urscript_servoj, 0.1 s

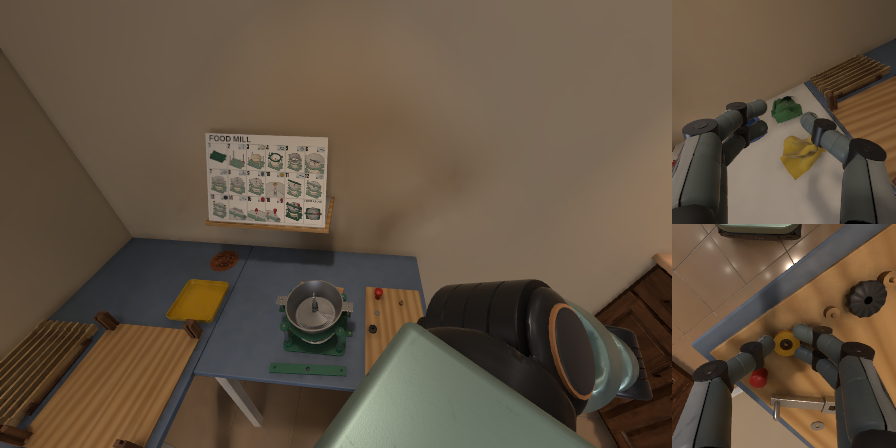R joints -46 42 96 39 -49 1, 142 -449 28, 0 0 -100, 100 8 0, 17, tips 0 -17 146, 12 17 147, -12 17 147. L joints -17 11 128 -31 -52 108, 507 367 364, 84 43 -34, 29 -87 -39, 32, tips 0 25 145, 12 -24 147, -12 -24 147. Torso joints 925. Base. Head -48 40. Camera 107 -64 896, 51 -57 -64, -75 -66 0
servoj([-0.8047, 0.7390, 1.6838, 0.6740, -0.8566, 0.0164]) # right
rq_move(220) # right
set_thumb([0.000, -0.017, 0.146]) # right
set_index([0.012, 0.017, 0.147]) # right
set_middle([-0.012, 0.017, 0.147]) # right
servoj([-0.3016, 0.1916, 2.2284, -0.5465, -0.9040, 1.8892]) # left
rq_move(190) # left
set_thumb([0.000, 0.025, 0.145]) # left
set_index([0.012, -0.024, 0.147]) # left
set_middle([-0.012, -0.024, 0.147]) # left
set_torso([0.925])
set_base([0.000, 0.000, 0.0000])
set_head([-0.8440, 0.6983])

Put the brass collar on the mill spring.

servoj([-0.8522, 0.8153, 1.7612, 0.6911, -0.8626, 0.0981]) # right
rq_move(250) # right
set_thumb([0.000, -0.010, 0.144]) # right
set_index([0.012, 0.012, 0.146]) # right
set_middle([-0.012, 0.012, 0.146]) # right
rq_move(189) # left
set_thumb([0.000, 0.026, 0.145]) # left
set_middle([-0.012, -0.025, 0.147]) # left
set_base([0.000, 0.000, 0.0001])
